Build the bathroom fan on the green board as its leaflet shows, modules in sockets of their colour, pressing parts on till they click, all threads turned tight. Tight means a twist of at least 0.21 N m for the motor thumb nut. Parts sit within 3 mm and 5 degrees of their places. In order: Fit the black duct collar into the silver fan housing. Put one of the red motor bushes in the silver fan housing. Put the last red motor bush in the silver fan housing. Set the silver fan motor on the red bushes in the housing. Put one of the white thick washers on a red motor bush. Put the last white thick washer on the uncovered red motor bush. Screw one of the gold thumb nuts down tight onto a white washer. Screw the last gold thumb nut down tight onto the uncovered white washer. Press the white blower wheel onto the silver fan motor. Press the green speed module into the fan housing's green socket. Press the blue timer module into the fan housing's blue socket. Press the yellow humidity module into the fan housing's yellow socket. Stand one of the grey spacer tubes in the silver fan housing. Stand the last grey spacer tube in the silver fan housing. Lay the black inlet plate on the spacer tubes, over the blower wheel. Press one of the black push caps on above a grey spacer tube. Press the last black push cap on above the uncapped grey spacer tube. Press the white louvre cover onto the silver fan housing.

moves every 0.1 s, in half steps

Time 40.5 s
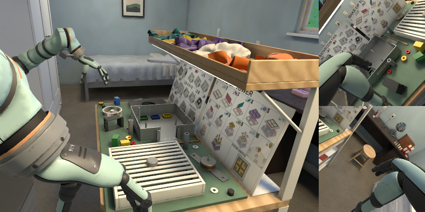C522 R485560300500600500598500518081t513490603i518589604m503590605e419531237 L434570479500600500402500482081t513510603i518411604m503410605e348559493

R497498499 L497496499
R498498501
R497498508508502503500
R495502521517504507500
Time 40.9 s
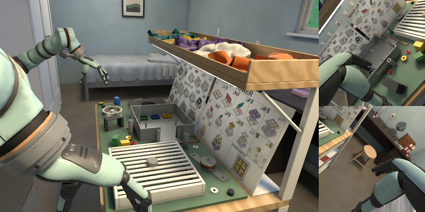C522 R485560302498600504599501517081t513490603i518589604m503590605e419532237 L434569479500600500402500482081t513510603i518411604m503410605e348559493

R493504535529506512500
R490504550541508517500 L499498498
R488502563551512525500
R486494573563518535500
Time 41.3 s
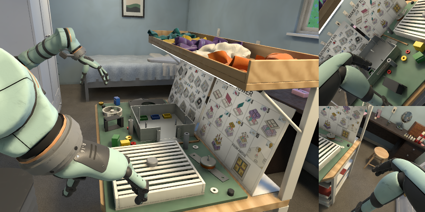C522 R483561315485592537599512511081t513490603i518589604m503590605e422533237 L434570479500600500402500482081t513510603i518411604m503410605e348559493

R486484582575524544500
R490470584583530556500e527522504
R496452579592538569500e526528502
R510438567600546583500
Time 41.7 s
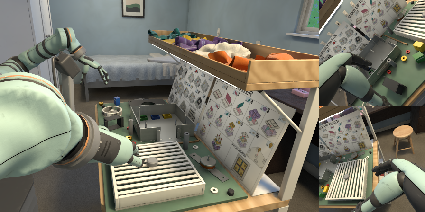C522 R482551335471538588586550507081t513490603i518589604m503590605e427537238 L434570479500600500402500482081t513510603i518411604m503410605e348559493

R530426550604550597500
R554422526606552609500
R580430494610556621500
R603446460615558630500
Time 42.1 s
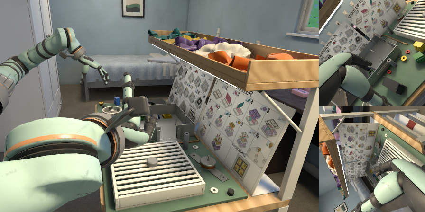C522 R498533338517451586532585542081t513490603i518589604m503590605e431543238 L434570479500600500402500482081t513510603i518411604m503410605e348559493

R616472428618558635500
R620502402622558635500
R610534382624560630500
R590566370624562625500e494546492
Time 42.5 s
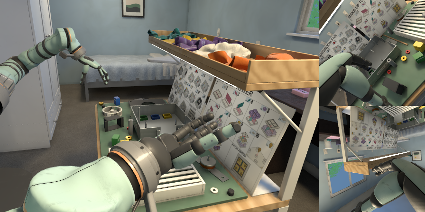C522 R525537313592463510500527596081t513490603i518589604m503590605e431553237 L434570479500600500402500482081t513510603i518411604m503410605e348559493

R561592367622564617500e486532491
R529608374617566608500e485530492
R500616387610568598500e482530491
R475616405598570589500e482528491
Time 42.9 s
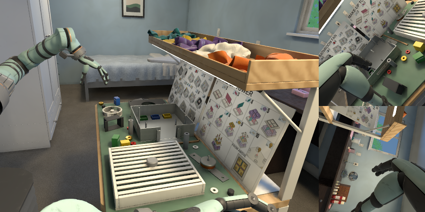C522 R529564286581550469552463577081t513490603i518589604m503590605e427560234 L434570478500600500402500482081t513510603i518411604m503410605e348559493

R457610421584568580500e482526491
R443598437572564573500e483522493
R436582450560560563500e480516492
R435564462548554554500e484510495
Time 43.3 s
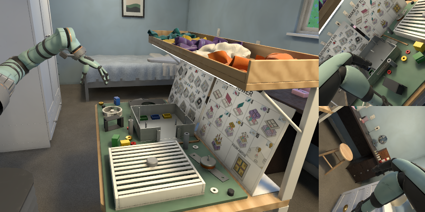C522 R516586274531594483594474523081t513490603i518589604m503590605e422565233 L435570478500600500402500482081t513510603i518411604m503410605e348559493

R440552471538546548500e486508494
R448538478529538539500e492502497
R458526484519528528500e492502497
R469514489513520520500e495498498
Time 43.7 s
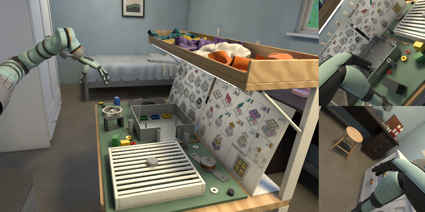C522 R505595270504600498600496495081t513490603i518589604m503590605e419567231 L434570478500600500402500482081t513510603i518411604m503410605e348559493

R481506494506512512500e500498500
hold
R497498499
hold
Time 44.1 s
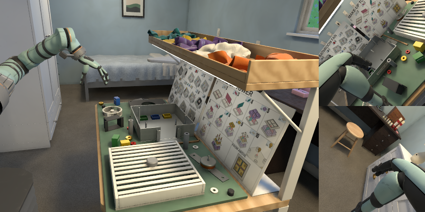C522 R503595270500600500600500491081t513490603i518589604m503590605e419567231 L434570478500600500402500482081t513510603i518411604m503410605e348559493

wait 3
R496496500
R495494498
hold
hold
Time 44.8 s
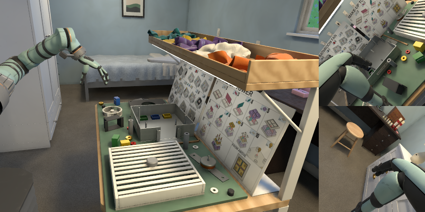C522 R503595269500600500600500491081t513490603i518589604m503590605e418566231 L434570478500600500402500482081t513510603i518411604m503410605e348559493

hold
B501503500
B502509501
B504518503
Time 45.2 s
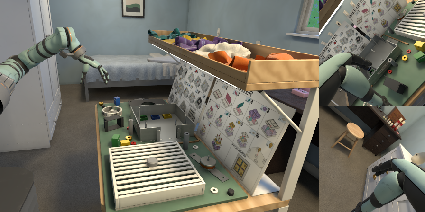C522 R503595272500600501600500492081t513490603i518589604m503590605e419566233 L434569480500600500402500482081t513510603i518411604m503410605e348559495

B506527504
B508536505
B510544506
B512551506
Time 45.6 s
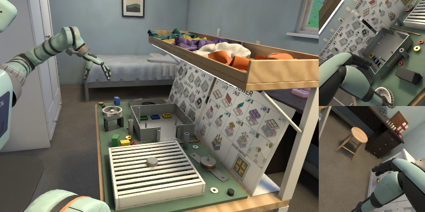C522 R505595292500600500600500493081t513490603i518589604m503590605e421566250 L433569500500600500402500480081t513510603i518411604m503410605e346559510

B513556507
B514560508
L496498502 B514564509
B515566509
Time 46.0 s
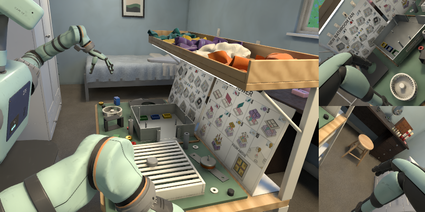C522 R508595323500600500600500496081t513490603i518589604m503590605e425566278 L431569529500600500402500478081t513510603i518411604m503410605e344559536

B515567509
B515566509
B514564508
B514561508
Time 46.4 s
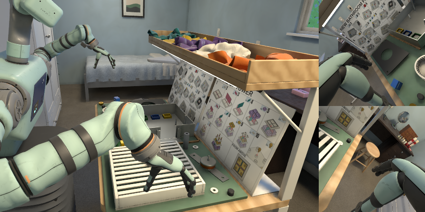C522 R510595357500600500600500498081t513490603i518589604m503590605e428566309 L427570561500600500403500475081t513510603i518411604m503410605e340559565

B513556508
B511550507
B510544505
B509536504
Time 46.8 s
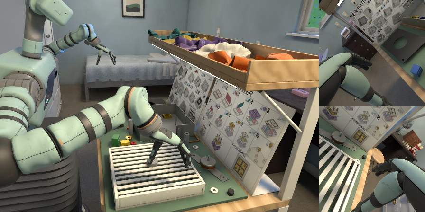C522 R510595382500600500600500500081t513490603i518589604m503590605e430566333 L424570584500600500404500474081t513510603i518411604m503410605e337559588

B506527504
B504519503
B502510501
hold
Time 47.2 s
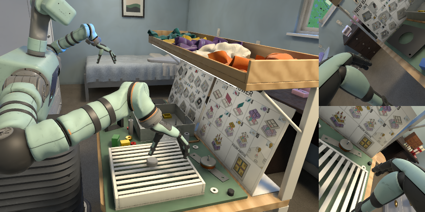C522 R511595390500600500600500501081t513490603i518589604m503590605e430566343 L423570591500600500404500473081t513510603i518411604m503410605e335559597

hold
hold
hold
hold
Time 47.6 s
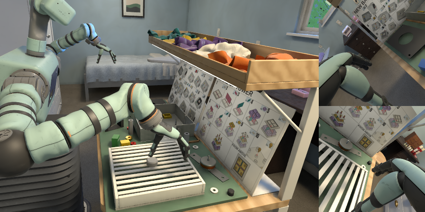C522 R511595389500600500600500501081t513490603i518589604m503590605e430566343 L423570591500600500404500473081t513510603i518411604m503410605e335559597

hold
hold
hold
hold
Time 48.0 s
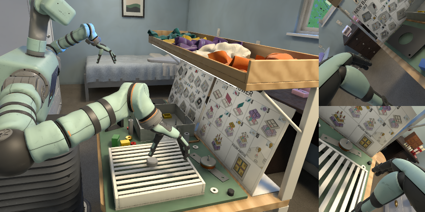C522 R511595389500600500600500501081t513490603i518589604m503590605e430566343 L423570591500600500404500473081t513510603i518411604m503410605e335559597

Le512514505
Le521528510
Le524532508
Le524534508
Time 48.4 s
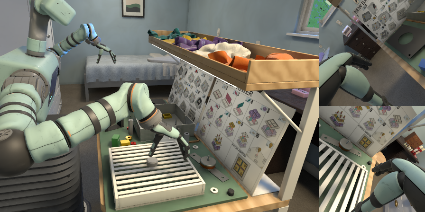C522 R511595389500600500600500501081t513490603i518589604m503590605e430566343 L423570591500600500404500473081t513510603i518411604m503410605e339564598

hold
hold
hold
hold
hold
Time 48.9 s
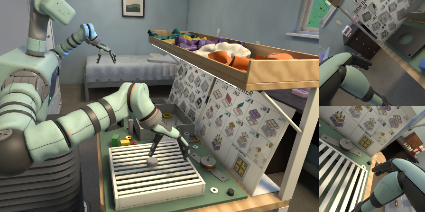C522 R511595389500600500600500501081t513490603i518589604m503590605e430566343 L423570591500600500404500473081t513510603i518411604m503410605e340567598

L504502478500516500500
L510506454500536500500
L516508435500552500500
L519512420500562500500e532508510
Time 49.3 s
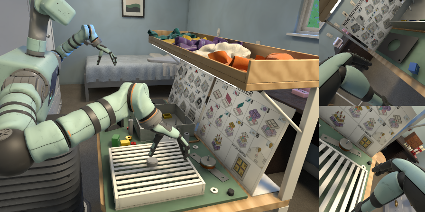C522 R511595389500600500600500501081t513490603i518589604m503590605e430566343 L425571582500600500400500496081t513510603i518411604m503410605e343567599

L522514412500568500500e540506513
L524514411497570499500
L522512412497570499500
L521514410497570499500
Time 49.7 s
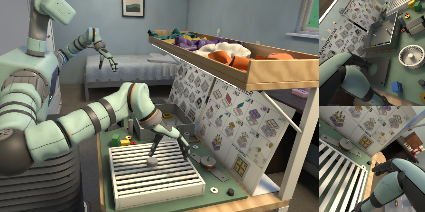C522 R511595389500600500600500501081t513490603i518589604m503590605e430566343 L430574565499600501409499540081t513510603i518411604m503410605e352565602

L521514410497572499500e565468512
L521514410497572499500e574462509
L522512412497570499500e591476507
L523512414497568499500e615512501
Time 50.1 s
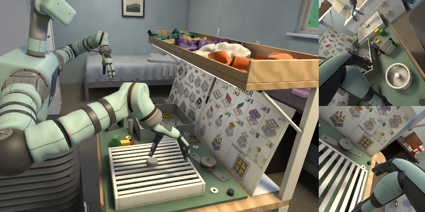C522 R511595389500600500600500501081t513490603i518589604m503590605e430566343 L435578543499600501447499585081t513510603i518411604m503410605e369558603

L524514411497570499500e639550491
L523512409497570499500
L523514409499570498500
L521512410499570498500
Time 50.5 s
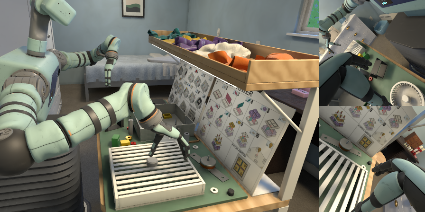C522 R511595389500600500600500501081t513490603i518589604m503590605e430566343 L440582524499600501498499600081t513510603i518411604m503410605e400567597

L519514411497568499500
L520518413497568499500
L522528412499568498500
L521540415499568498500e590532399
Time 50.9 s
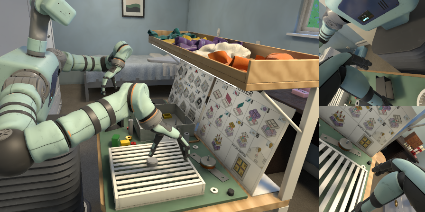C522 R511595389500600500600500501081t513490603i518589604m503590605e430566343 L445587504499600501549500587081t513510603i518411604m503410605e425572580

L518560423499562498500
L516576435498552496500
L509574461498532496500
L502560486499512498500
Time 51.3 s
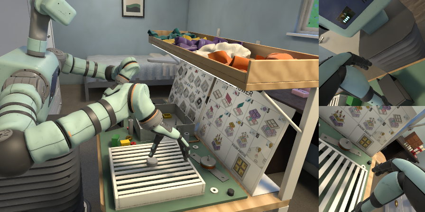C522 R511595389500600500600500501081t513490603i518589604m503590605e430566343 L449603490499600501578500562081t513510603i518411604m503410605e435581562

L497534499
hold
hold
hold
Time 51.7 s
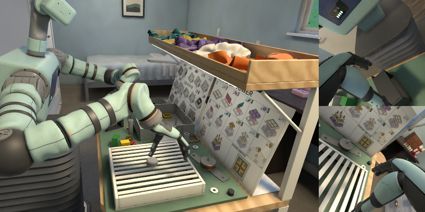C522 R511595389500600500600500501081t513490603i518589604m503590605e430566343 L449607490500600500579500561081t513510603i518411604m503410605e434584561

hold
hold
L497496504
hold
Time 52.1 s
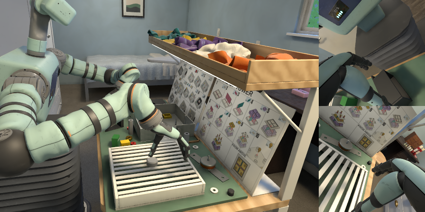C522 R511595389500600500600500501081t513490603i518589604m503590605e430566343 L449607490500600500579500562081t513510603i518411604m503410605e434584561

L496496502
hold
hold
L500518509500504500500
L503540514498508501500
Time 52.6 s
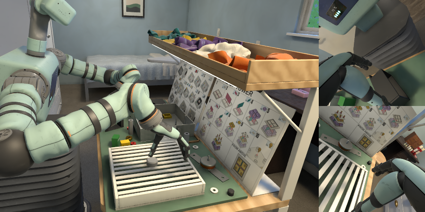C522 R511595389500600500600500501081t513490603i518589604m503590605e430566343 L449610491500600500580500560081t513510603i518411604m503410605e434585561

L501546511
L497540504e486536491
L496522502
L498506501
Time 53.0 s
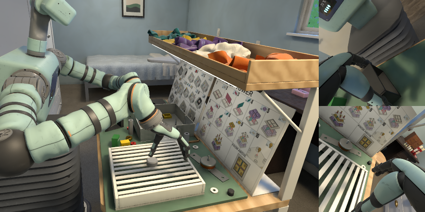C522 R511595389500600500600500501081t513490603i518589604m503590605e430566343 L449618492499600500581501559081t513510603i518411604m503410605e431592561

hold
hold
Lt500498501i500502501m500503500
Lt500492501i500508501m500508500
Lt500489501i500511501m500512500
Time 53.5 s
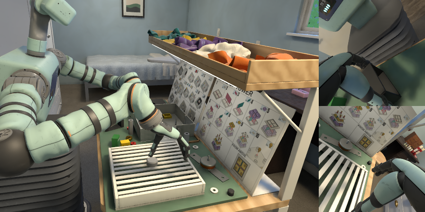C522 R511595389500600500600500501081t513490603i518589604m503590605e430566343 L449618492499600500581501559077t513505604i518417606m503416605e431592561

Li500511500m500512500
Lt500491502i500504502m500500501
Lt500479502i500509502m500501500
Lt501469501i499516502m500505500
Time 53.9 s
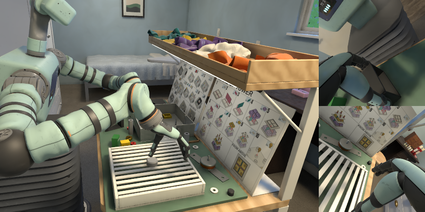C522 R511595389500600500600500501081t513490603i518589604m503590605e430566343 L449617492499600500581501559069t512501605i518419606m503419606e431592561

Lt502471500i499519502
Lt502471498i499520500m500509499
Lt502472498
hold
L498494501
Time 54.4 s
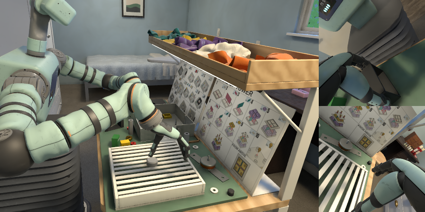C522 R511595389500600500600500501081t513490603i518589604m503590605e430566343 L449618492500600500581500559067t512500605i518420606m503420605e431592561

L498470501500498500500
L504442498500494500500
L519420493500476500500
L533412485500458500500
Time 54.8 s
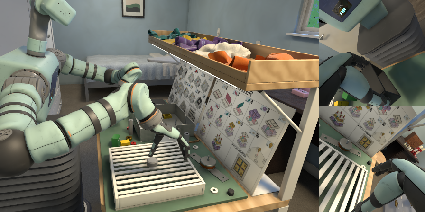C522 R511595389500600500600500501081t513490603i518589604m503590605e430566343 L452604490500600500572500569067t512500605i518420606m503420605e434584562

L544426481499446498500e514466497
L550448479499438498500e508484494
L553466477500434500500e506492495
L553476477498434501500e505496493
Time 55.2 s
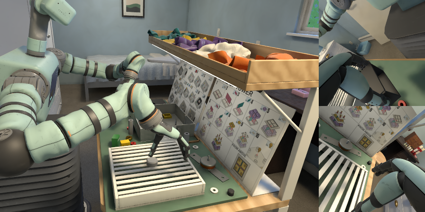C522 R511595389500600500600500501081t513490603i518589604m503590605e430566343 L464594485499600501534500594067t512500605i518420606m503420605e437578561

L553484477497434499500e505500493
L553490477499434498500e504500491
L552496478499434498500
L552496478499432498500
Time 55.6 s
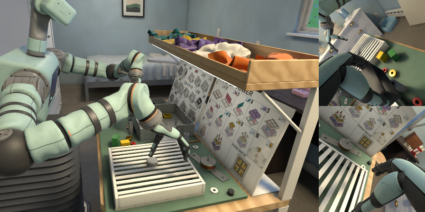C522 R511595389500600500600500501081t513490603i518589604m503590605e430566343 L476593479499600500484500599067t512500605i518420606m503420605e438577559

L553498477501432497500
L553498477501434497500
L552498475498434496500e517490471
L552498475498434496500e517488464
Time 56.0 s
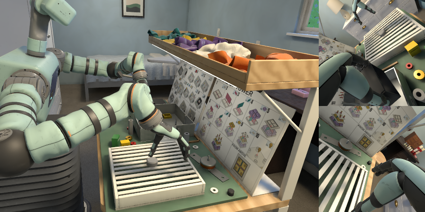C522 R511595389500600500600500501081t513490603i518589604m503590605e430566343 L488593473499600499438500579067t512499605i518420606m503420605e441573554

L553498477501434497500e520480456
L552498478501434497500
L551500476501434497500
L553498477501434497500
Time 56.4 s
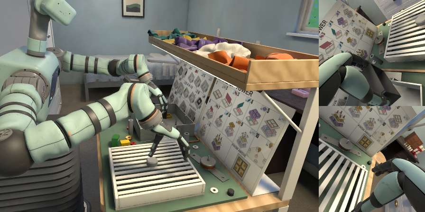C522 R511595389500600500600500501081t513490603i518589604m503590605e430566343 L500593468499600500408499540067t512499605i518420606m503420605e445567544

L553498477501432497500
L552498478501432497500
L551504476501436497500
L547512478501440497500
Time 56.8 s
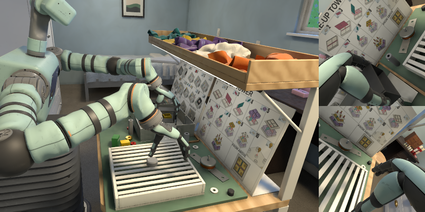C522 R511595389500600500600500501081t513490603i518589604m503590605e430566343 L512594462499600499400499491067t512499605i518420606m503420605e448561525

L533526485501454497500
L519536493501470497500
L506524499501486497500t503472499m500508500
L499508503
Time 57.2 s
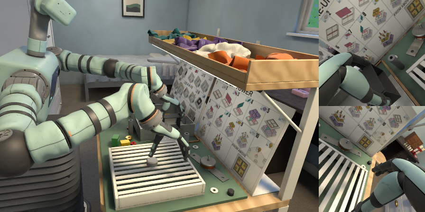C522 R511595389500600500600500501081t513490603i518589604m503590605e430566343 L517599460500600499404500473067t513500605i518420606m503420605e446561513

hold
hold
hold
L497500504502502504500
L500504504501502506500e497490486
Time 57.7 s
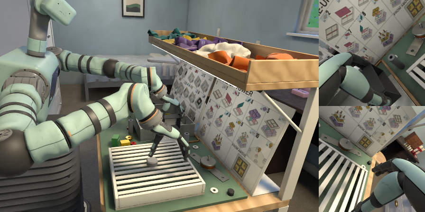C522 R511595389500600500600500501081t513490603i518589604m503590605e430566343 L517600460500600500404500473067t514500605i517420606m503420605e446561512

L499506503499502507500e498488488
L496504502499500507500
L495504503498500505500
L496502505t501472499e499494498
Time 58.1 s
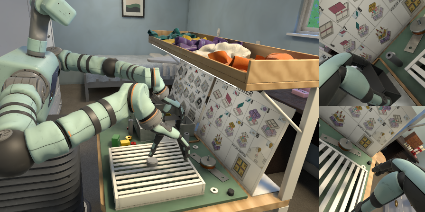C522 R511595389500600500600500501081t513490603i518589604m503590605e430566343 L517602461494600500404494474067t514500605i517420606m503420605e446560511

L497502506e500490500
L494500505e500494500
L496502505e499500498
L497506504
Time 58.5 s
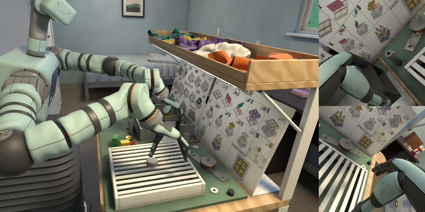C522 R511595389500600500600500501081t513490603i518589604m503590605e430566343 L517603461494600500404494474067t514500605i517420606m503420605e446558512

hold
L498500501
L499498503t500472499
L500496504
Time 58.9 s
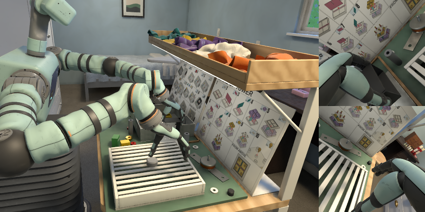C522 R511595389500600500600500501081t513490603i518589604m503590605e430566343 L517604461494600499404494474067t513500605i517420606m503420605e446559512

L497500504502500495500
L491504500503500489500
L491506500503500492500
L494506501
